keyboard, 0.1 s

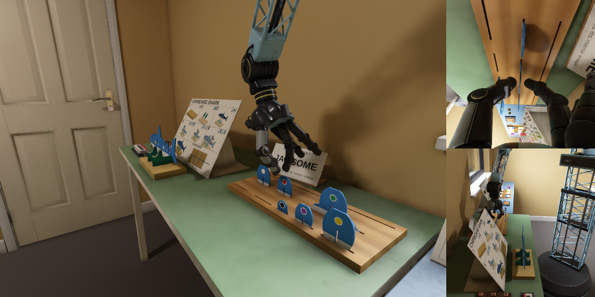R 153 199 574, 18 94 -29, 85 0 53, 14, tips 0 -20 178, 30 124 157, 0 17 179, -30 125 157. Camera 298, -1 25 97, 100 2 0

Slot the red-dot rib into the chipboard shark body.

> z7
